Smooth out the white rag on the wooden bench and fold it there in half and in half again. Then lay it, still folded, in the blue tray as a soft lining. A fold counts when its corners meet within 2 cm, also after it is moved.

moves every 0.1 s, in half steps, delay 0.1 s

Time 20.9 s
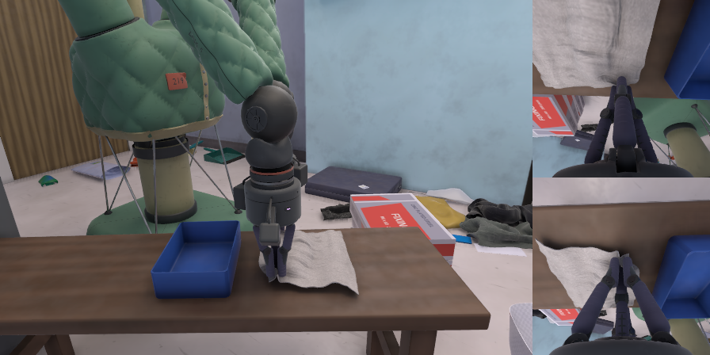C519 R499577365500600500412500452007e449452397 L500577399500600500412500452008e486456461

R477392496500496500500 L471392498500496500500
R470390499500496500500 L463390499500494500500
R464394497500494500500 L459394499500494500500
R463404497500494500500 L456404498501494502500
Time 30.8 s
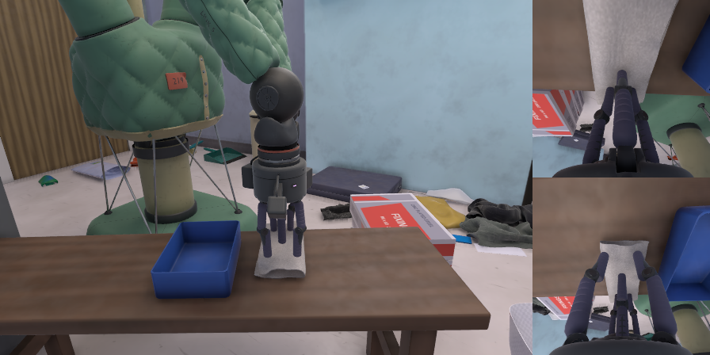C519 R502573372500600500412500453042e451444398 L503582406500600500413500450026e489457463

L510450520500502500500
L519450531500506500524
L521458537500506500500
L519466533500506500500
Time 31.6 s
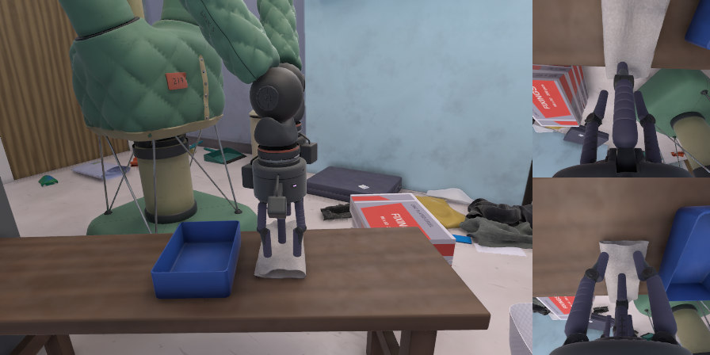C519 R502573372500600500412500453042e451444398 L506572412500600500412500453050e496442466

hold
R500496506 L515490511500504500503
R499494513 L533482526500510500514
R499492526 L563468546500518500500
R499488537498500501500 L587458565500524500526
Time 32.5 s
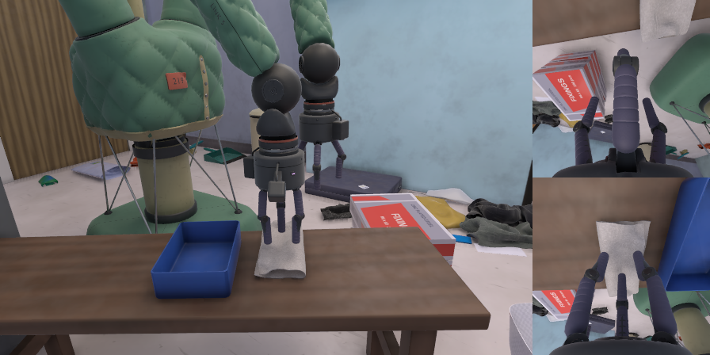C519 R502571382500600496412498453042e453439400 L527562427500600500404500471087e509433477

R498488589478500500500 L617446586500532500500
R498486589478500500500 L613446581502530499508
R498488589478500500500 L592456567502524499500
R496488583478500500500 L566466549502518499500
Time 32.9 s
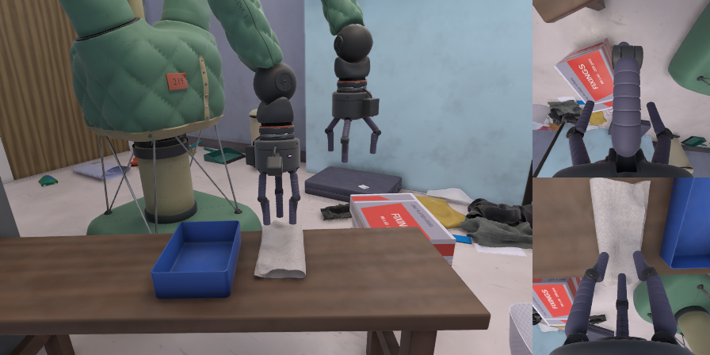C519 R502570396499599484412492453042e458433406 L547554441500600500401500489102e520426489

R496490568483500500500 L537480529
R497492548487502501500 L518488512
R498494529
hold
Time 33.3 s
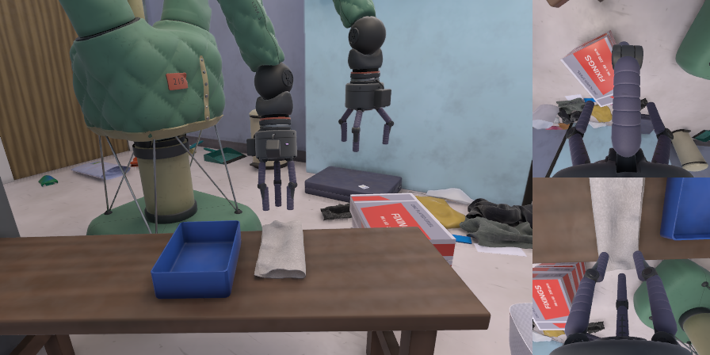C519 R501569407499597475412487454042e463431414 L553551446500600500400500495102e523424495

hold
R498496501499500498500
hold
hold
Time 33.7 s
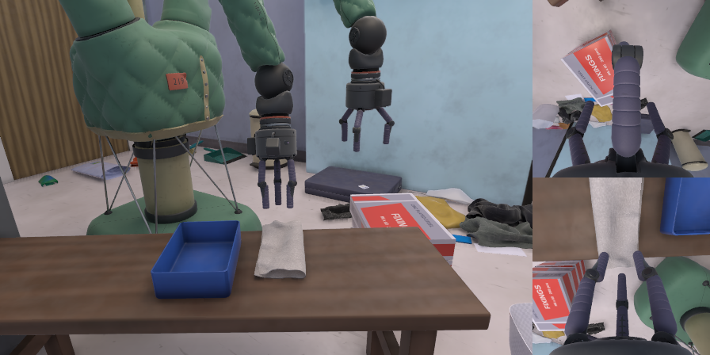C519 R501568408499597474412487455042e464431415 L554551446500600500400500495102e523424495

R500498500
hold
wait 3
R497500503488500502507
R497504508473500502528
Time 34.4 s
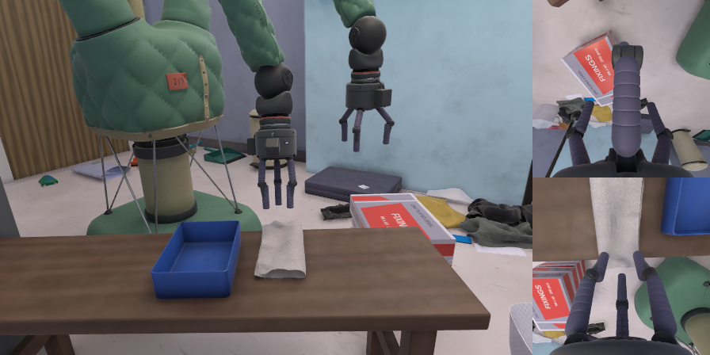C519 R501569408499597474412487455042e464431415 L554551446500600500400500495102e523424495

R497510514454500503500 L498496501
R499514515439500502540
R500520517432498501533
R501528515436498501500 L498498501
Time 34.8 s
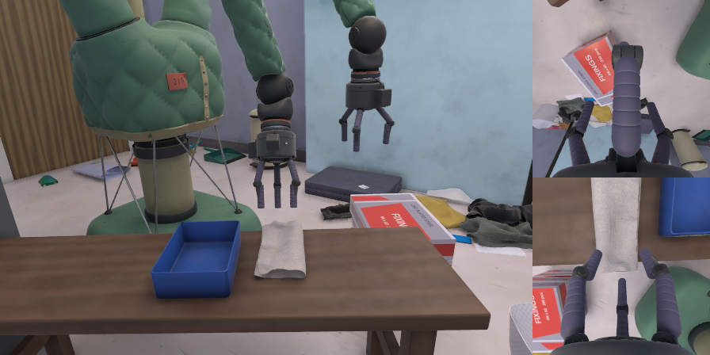C519 R501570409497589454412476459071e468437424 L554551446500600500400500495102e523424495

R499544509454498498500
R497558499474500499500
R496556484
R498546473496500500500
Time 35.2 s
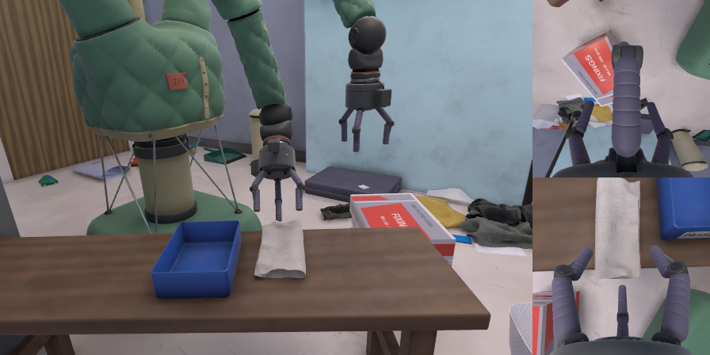C519 R501579411497571430412465467086e472457437 L553551446500600500400500495102e523424494

R499528470
R498514473
R497496486
R499480496
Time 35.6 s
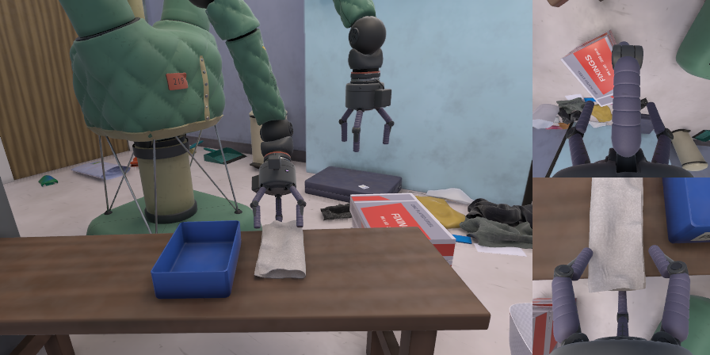C519 R501584406497570429412464468086e470461434 L553551446500600500400500495102e523424495

R499470503
R500466504500500500479
R500470511
R499478520500500500460
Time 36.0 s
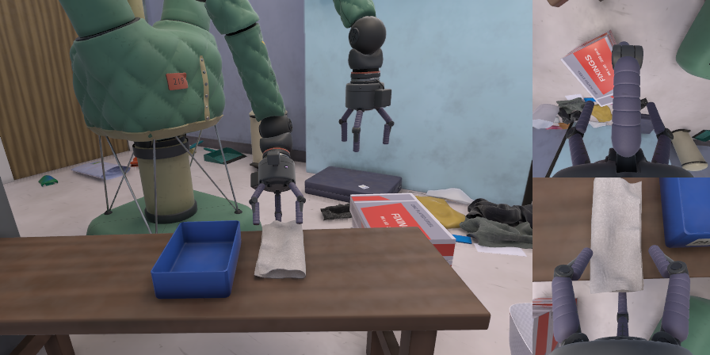C519 R501581406498571429412464467086e470457434 L553551446500600500400500495102e523424495

R499490524500500500460
R500498523500500500460
R500506522500500500460
R499510520500500500460
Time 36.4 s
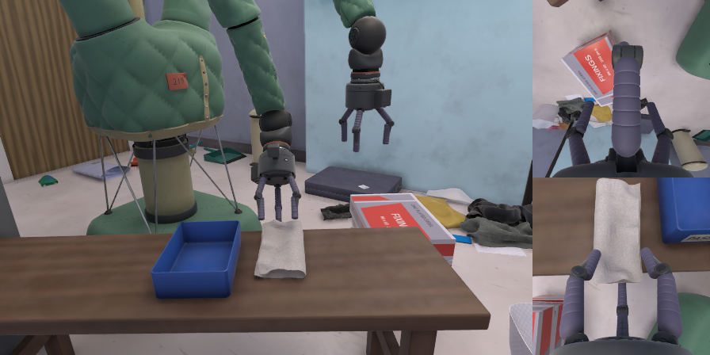C519 R501578410498571429412464467056e471455436 L553551446500600500400500495102e523424494

R499512515500500500460
R501512513500500500460
R499506509500500500473
R499500503
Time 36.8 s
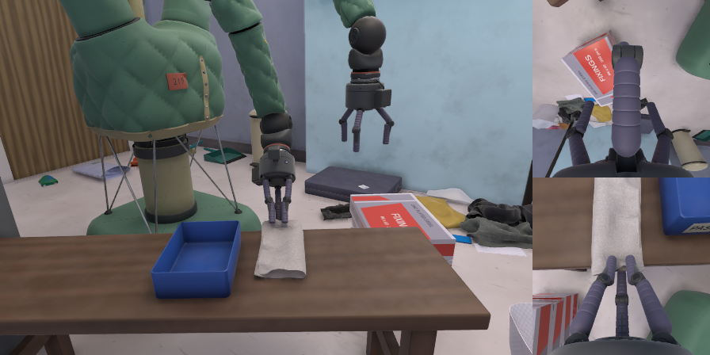C519 R501581413497570429412464468007e472458439 L553551446500600500400500495102e523424494

hold
hold
hold
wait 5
R499490496504500499500
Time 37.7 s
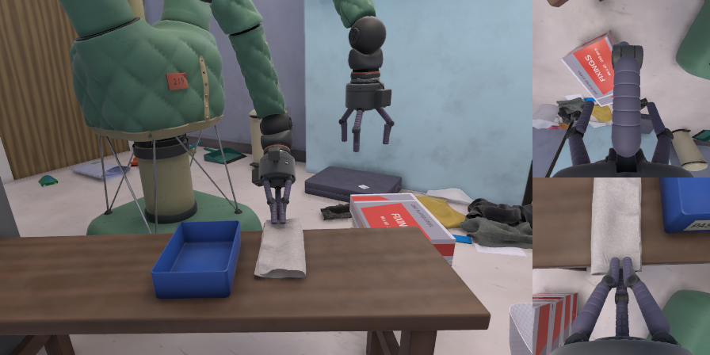C519 R501581413497570429412464468007e472458439 L553551446500600500400500495102e523424494

R499480492510500498500
R499464485521500498500
R498452479532500499500
R498442473539500500500
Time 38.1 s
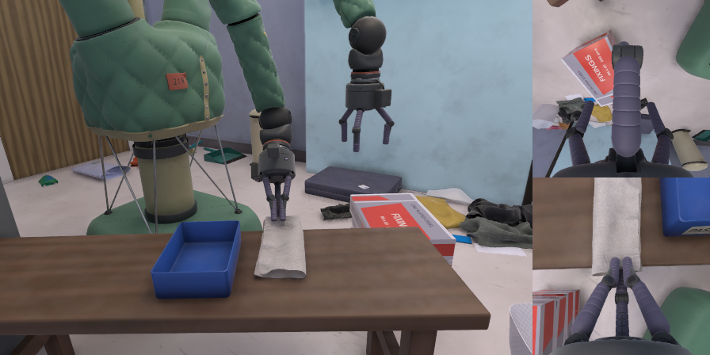C519 R501578411498575434412467465007e472453436 L553551446500600500400500495102e523424494

R499440468543500501500
R498446460547500499500
R497456452549502498500
R495466444549502498500
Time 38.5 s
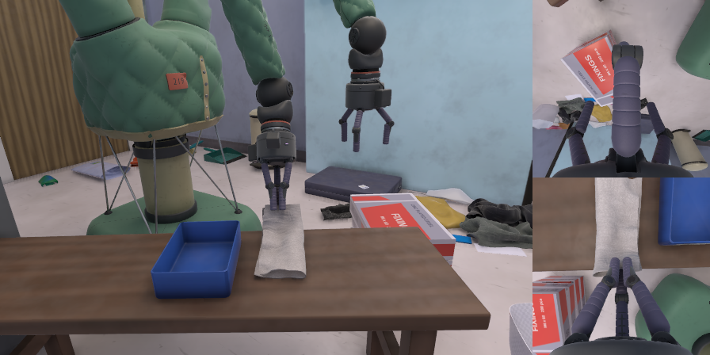C519 R501569406498589455412477458007e468437423 L553551446500600500400500495102e523424495

R496472439549500498500
R497480437549500498500
R499486436546500497500
R499498436544500496500
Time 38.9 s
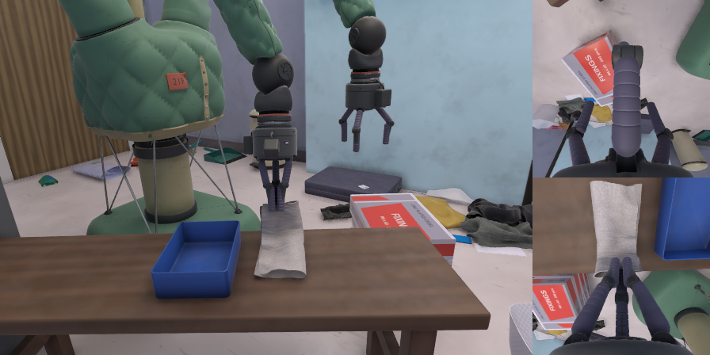C519 R500565394498599485412491454006e458429405 L553551446500600500400500495102e523424495

R499506436540500498500 L498496501
R498514439535500497500
R498518445531500497500
R499518453525498497500
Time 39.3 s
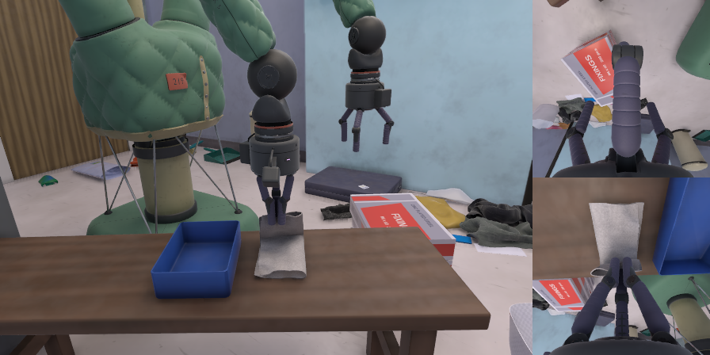C519 R500567383499600506412502453006e452435397 L553551445500600500400500495102e523423495

R501516457520498497500
R500512468515498499500
R499508475510500498500
hold
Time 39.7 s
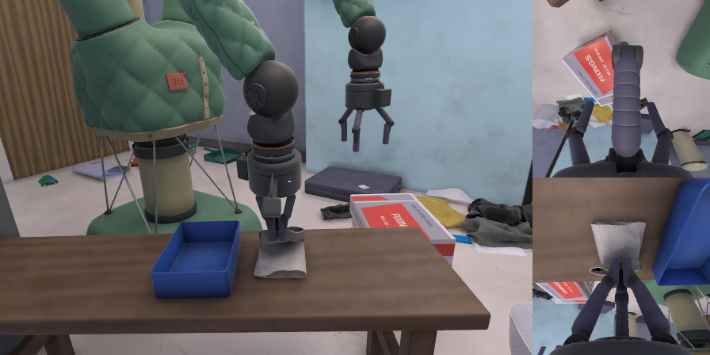C519 R500570377500599515412508453006e450442396 L553551445500600500400500495102e523423495

R498500494
hold
hold
hold
R499496496
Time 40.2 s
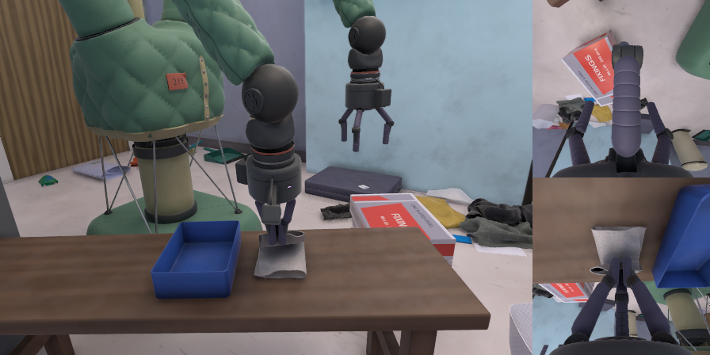C519 R500571376501599517412509453006e449445395 L553551445500600500400500495102e523423495

R496496491500498500500
R495496482
R493496477500496500500
R494496479
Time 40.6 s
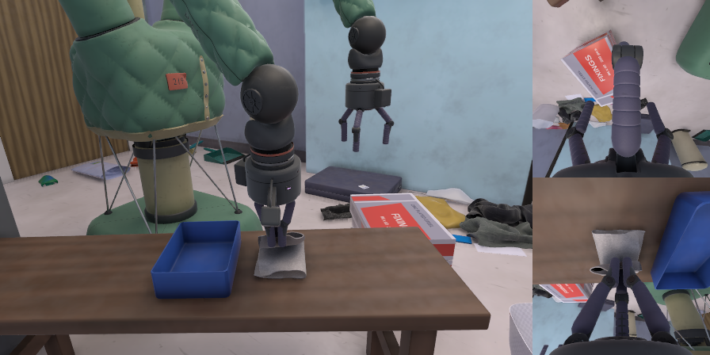C519 R500571374501599517412509453006e449445395 L553551445500600500400500495102e523423494

R495496482500496500500
R496496489
hold
R497496499500500500500
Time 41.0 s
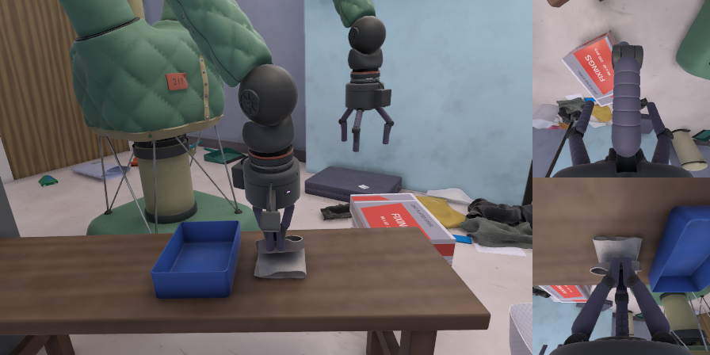C519 R499571371500599517413509451006e448447395 L553551445500600500400500495102e523423495

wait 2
R499496498500500500510
R500494496500500500519
R500494494
R499492492500500500523
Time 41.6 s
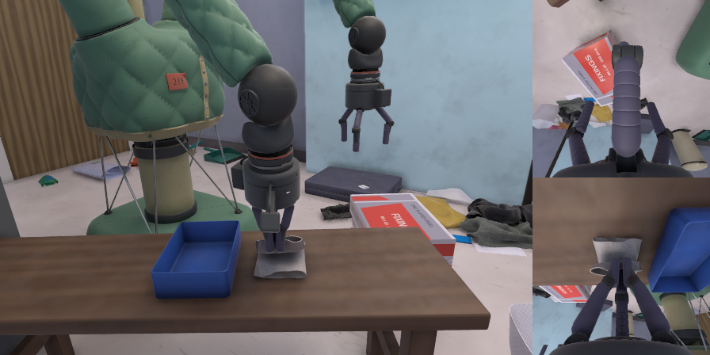C519 R499571371500599517413509451006e448448395 L553551445500600500400500495102e523423494

R497494486496500500500
R499492481492500501514
R498492479487500501500
R498488479485500499504
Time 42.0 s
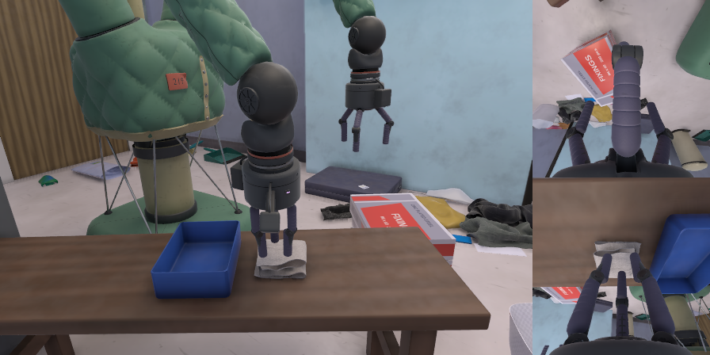C519 R499570368500599515413508451034e448448394 L553551445500600500400500495102e523423494

R499486485483500500500
R500482496483500500504
R501484513483500500500
R500486522485500499500
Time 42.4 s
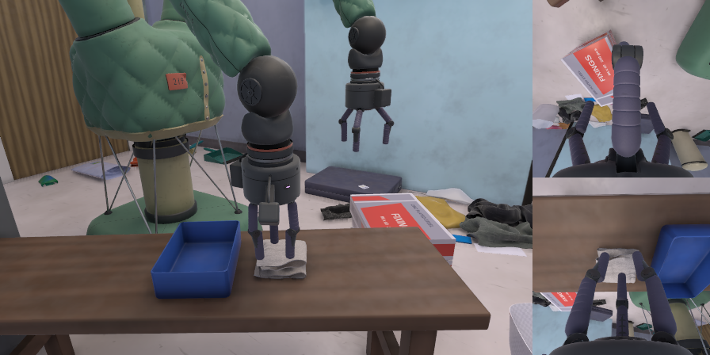C519 R499568365500600505413502451042e448442394 L553551445500600500400500495102e523423494

R500492522
hold
hold
hold
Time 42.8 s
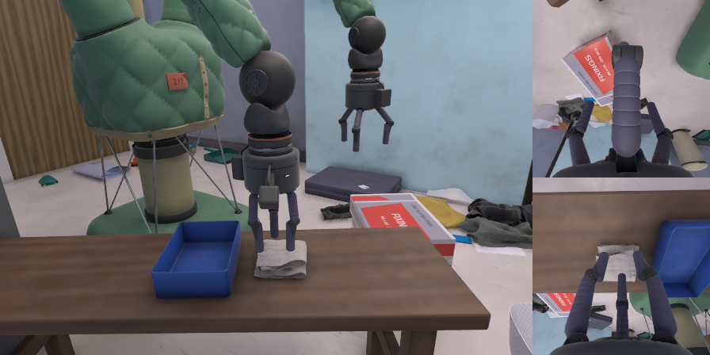C519 R499567368500600500413500450042e449439395 L553551446500600500400500495102e523423494

R499496503
hold
R501498513500500500503
R503502531503500501500
R505506558503502503507
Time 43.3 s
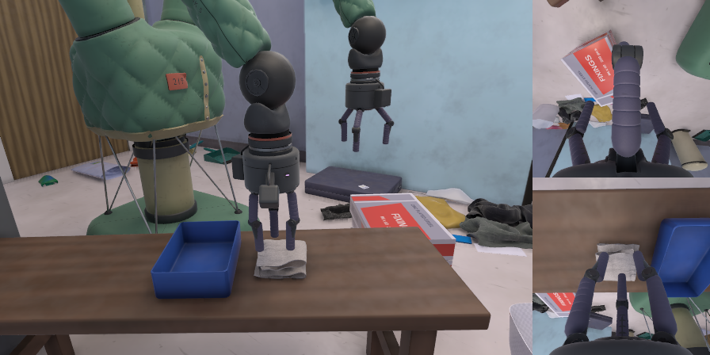C519 R499567369500600500413500450042e449439395 L553551445500600500400500495102e523423494

R509510578506502504500
R510512593506502504504
R510514597506502504500
R510514597506504504504
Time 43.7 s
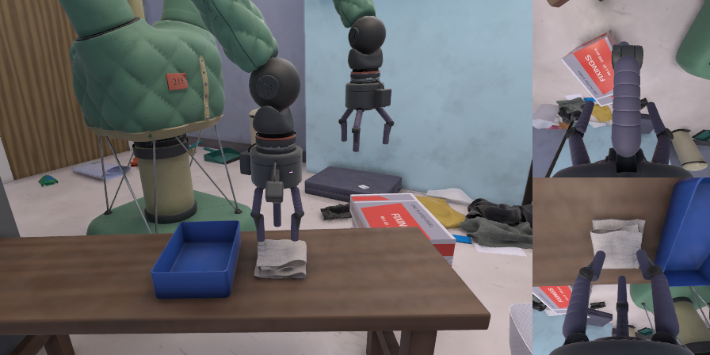C519 R501570384497600503413499451052e453438399 L553551446500600500400500495102e523423494

R508516593506504504500
R506522577506502504500
R505532552504500505500
R500538523
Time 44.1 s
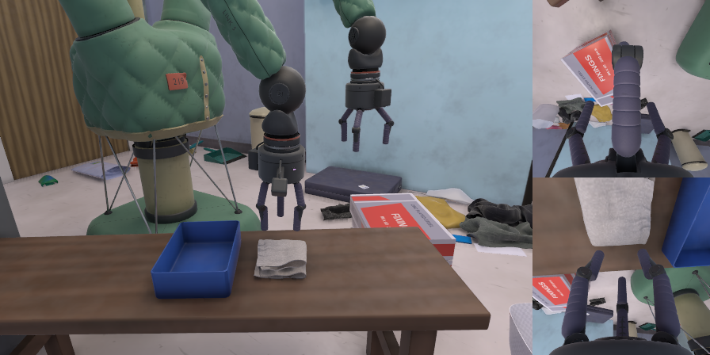C519 R502573396495600506412499453056e457439403 L553551446500600500400500495102e523423494

R500534504
R498524490
R498516484499502498500
R497510482500500496500
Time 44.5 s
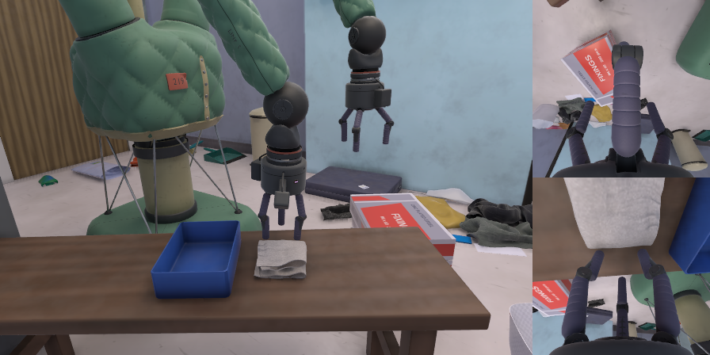C519 R502579397494600507412498453056e458446404 L553551446500600500400500495102e523423494

R497506480500500494500
R499504481499500492500
R498506484499500492500
R498504488
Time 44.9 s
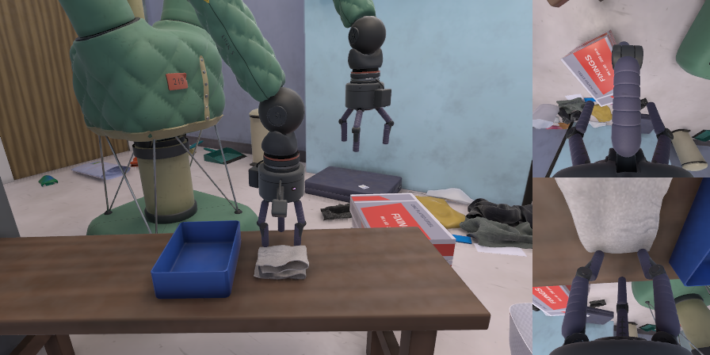C519 R502581394497600507412501453056e457447403 L553551446500600500400500495102e523423495

R497502493500500496500
R499492496
R499474498499500498500
R498462494499500498497
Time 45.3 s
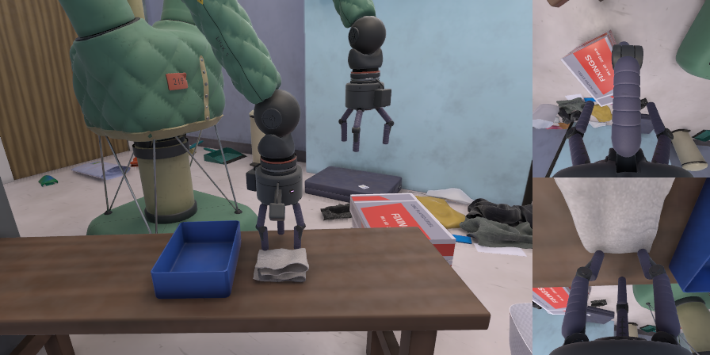C519 R502581392500600507412503453056e455447402 L553551446500600500400500495102e523424494

R499454485497500499500
R497460469497500499494
R494468446496500500500
R492476430494500500496
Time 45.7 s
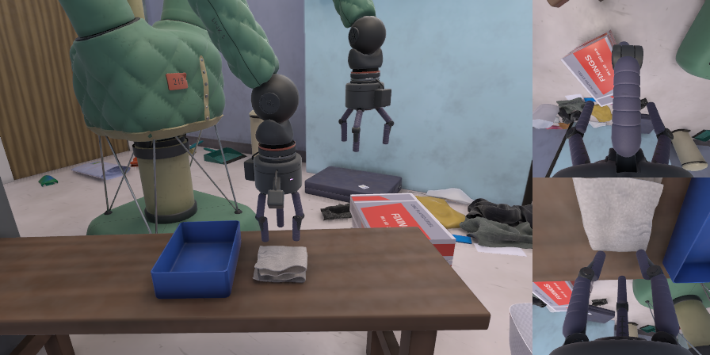C519 R502575389500600506412503453050e454442400 L553551446500600500400500495102e523423494

R491482422492500501500
R492484424492500501500
R493486432492500501500
R496488450
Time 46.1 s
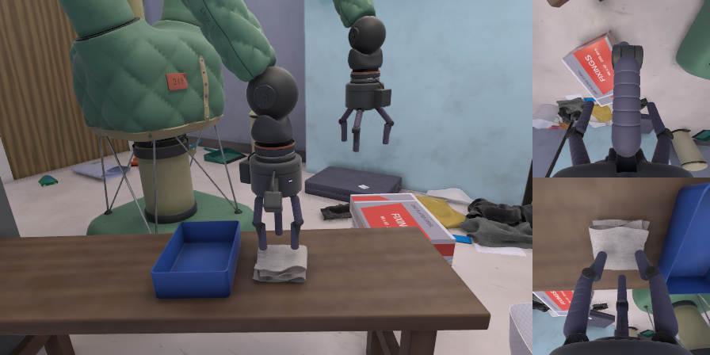C519 R500572375500600501412501453048e451442397 L553551446500600500400500495102e523423495

hold
R499494487497500499497
R499496498
R498496501500500500497
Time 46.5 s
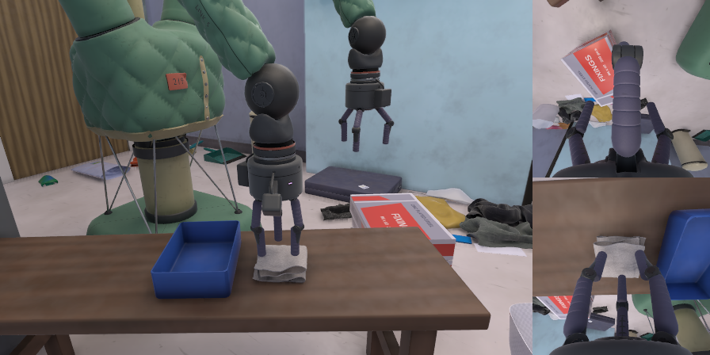C519 R500571371500600500412500453048e450442396 L553551446500600500400500495102e523423495

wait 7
R501496502
hold
hold
R496498506500492500500
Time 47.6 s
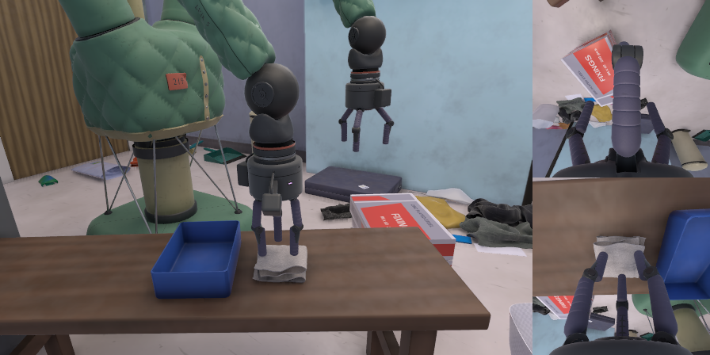C519 R500571371500600500412500453045e450442396 L553551445500600500400500495102e523423494

R493502509500484500497
R488506513500470500500
R484508515500462500495
R480510516500456500500
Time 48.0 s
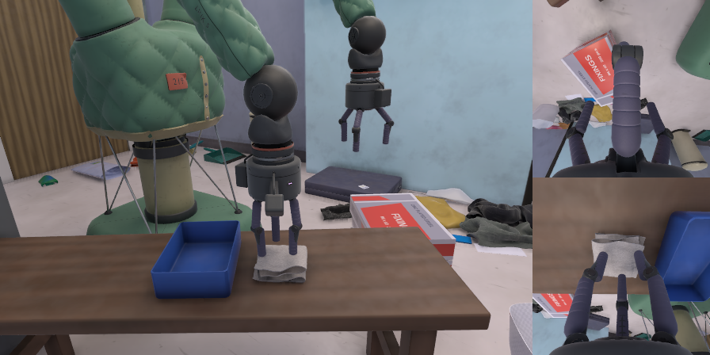C519 R499572373500600500418500443040e450442396 L553551446500600500400500495102e523423494

R481512518499454498500
R481516518500458500500
R486518514500464500500
R488524509500476500500
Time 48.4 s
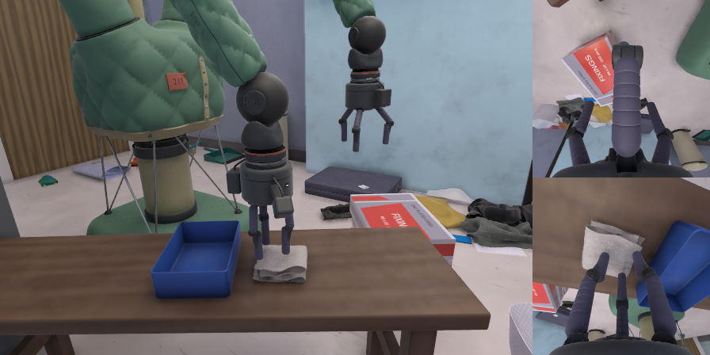C519 R496575375500600500434500424040e449443396 L553551446500600500400500495102e523423494

R493528505500488500497
R496528501500496500497
R499524503
R500514506
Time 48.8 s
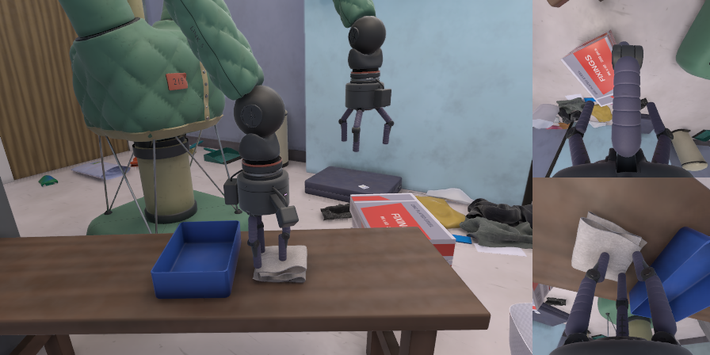C519 R495580376500600500441500420040e449448396 L553551445500600500400500495102e523423494

R501508513497498499500
R503502529
R505500545500496500500
R505500558500494500500
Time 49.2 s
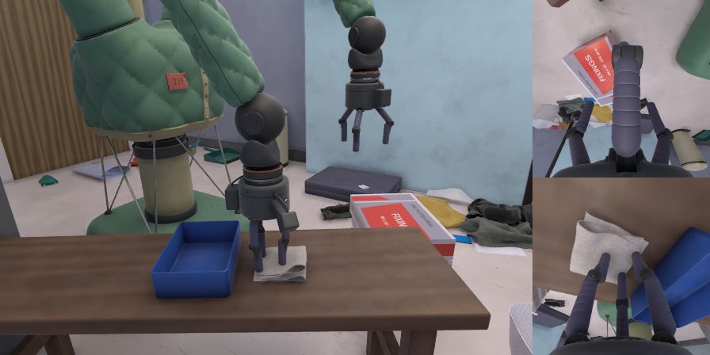C519 R496581379500600499441500419037e450447397 L553551446500600500400500495102e523423494

R506500564
R506500566500494500500
R506502566
R506500566502494499500
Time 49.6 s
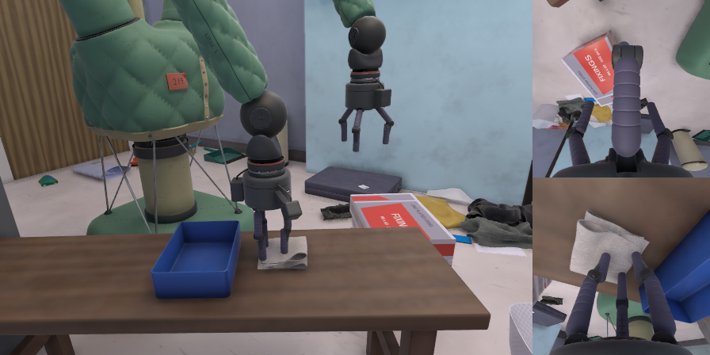C519 R497582387500600499444499417037e452446399 L553551446500600500400500495102e523424494

R505500569502494499500
R506500566500494500500
R505496562
R503484548500496500500
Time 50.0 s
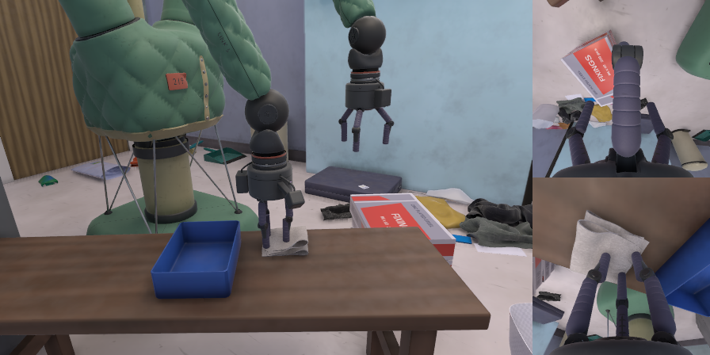C519 R498582397500600500446500416037e456444403 L553551446500600500400500495102e523424494

R502470533500500500500e513468506
R504460516497508499500
R507460506493518498503
R510464503488528496500
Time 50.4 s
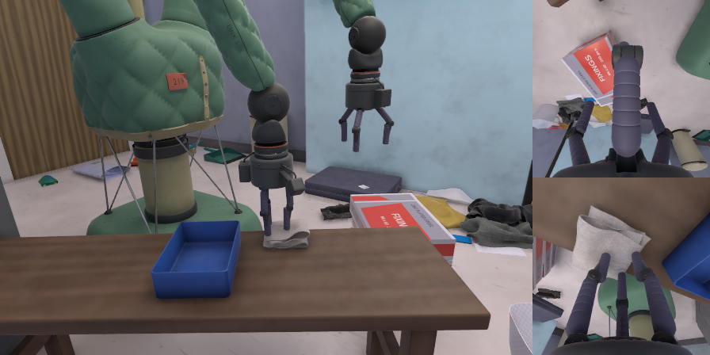C519 R499578404500600499446499416037e458439405 L553551446500600500400500495102e523424494

R513470499485536495500
R515474499483542496500
R516476498481544496500
R516476498481544495500
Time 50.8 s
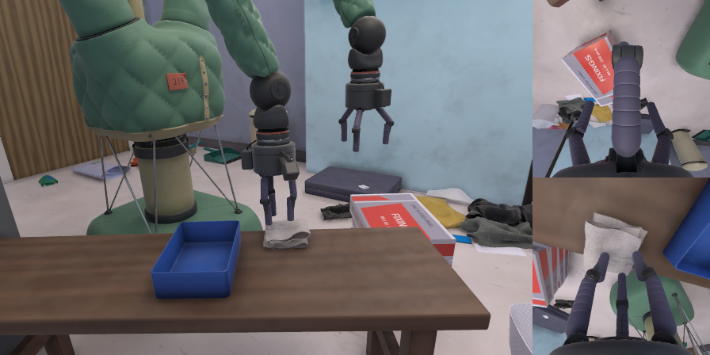C519 R501573404501600491432494427040e460435407 L553551446500600500400500495102e523424494

R515476501481542495500
R511478500483536496500
R511482500488530496503
hold
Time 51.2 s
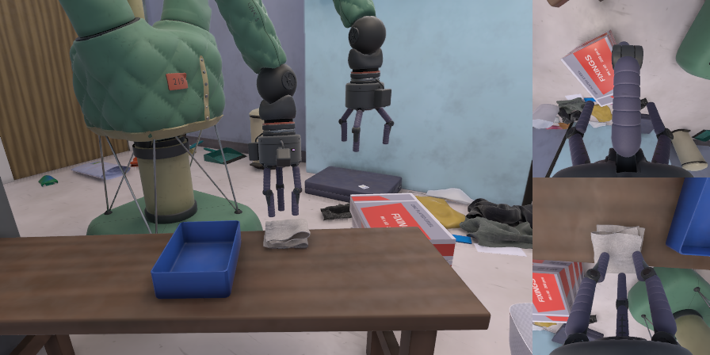C519 R504570403500598480416490447040e462433412 L553551446500600500400500495102e523424494

hold
hold
hold
hold
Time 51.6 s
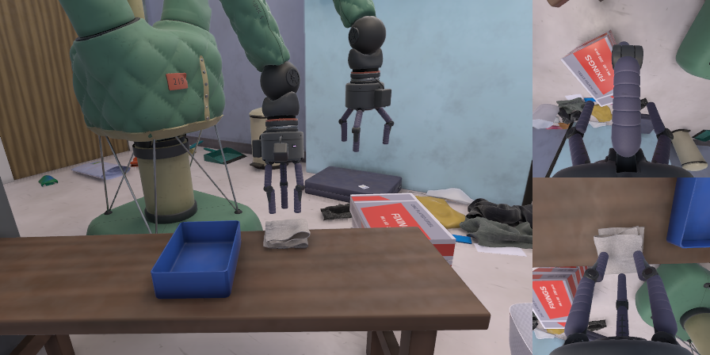C519 R505569403500597478412489454043e463432413 L553551446500600500400500495102e523424494

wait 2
R502500499503508501500
R504502499505518502497
R509506496508528505500
R512508498511536506500
R516510496514542508500
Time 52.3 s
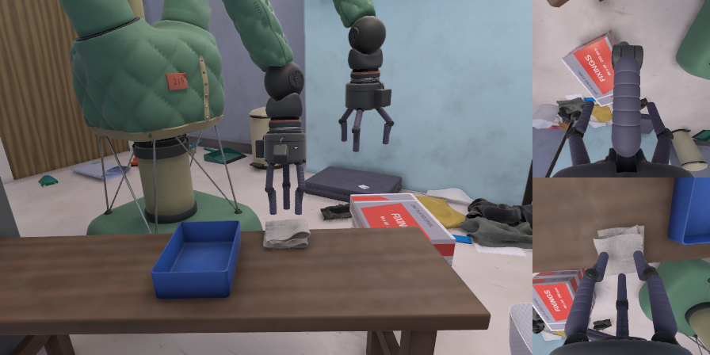C519 R505569403496598480409489461043e464434413 L553551446500600500400500495102e523423494

R516512498516546507500
R518512497516546507500
R516512498516544507500
R514516497513538506500
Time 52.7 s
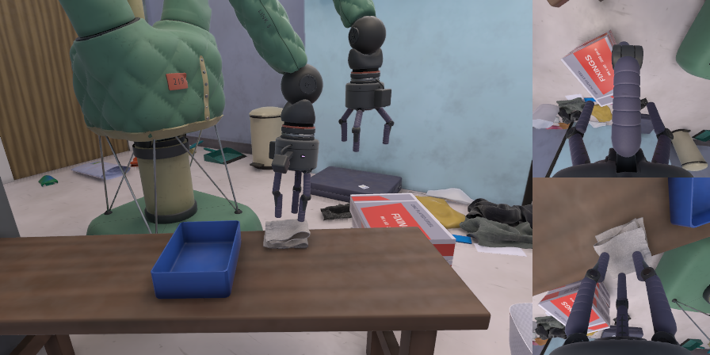C519 R508572402488599490402487484040e465440414 L553551446500600500400500495102e523423494

R510522498512530504497
R506528498507518502497
R502532499503510501497
R500530500500504500497
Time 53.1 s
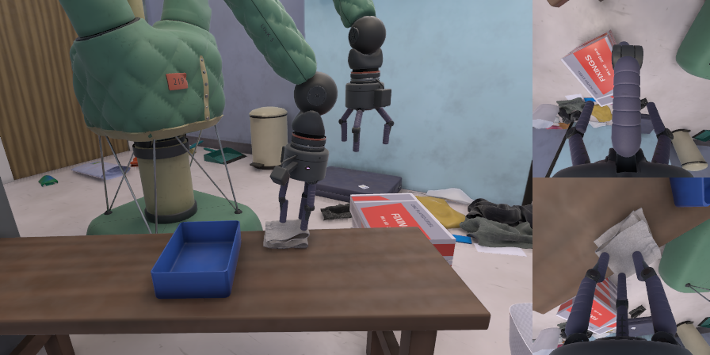C519 R510576402484599500401484502040e465448414 L553551446500600500400500495102e523423495

R500526500
R501516502
R499508503
R499502509
